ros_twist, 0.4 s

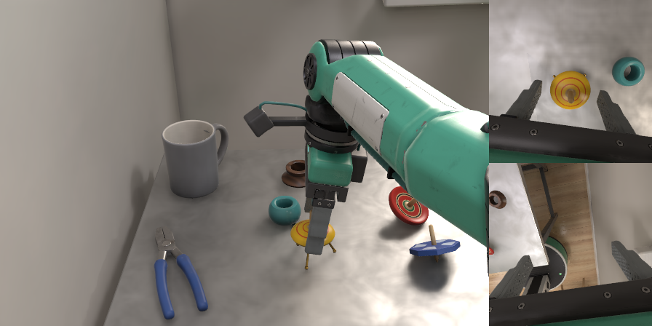R 549 -423 274, 0 0 -100, 0 -100 0, 110. L 620 -15 51, 17 1 -99, 0 -100 0, 77. Camera 626 678 555, 9 -86 -51, -100 -7 -6

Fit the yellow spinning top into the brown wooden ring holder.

right_twist: {linear: {x: 0.000, y: 0.000, z: 0.000}, angular: {x: 0.00, y: 0.00, z: 0.00}}
right_gripper: {position: 0.110}
left_twist: {linear: {x: 0.002, y: 0.000, z: -0.038}, angular: {x: -0.01, y: 0.00, z: 0.00}}
left_gripper: {position: 0.068}
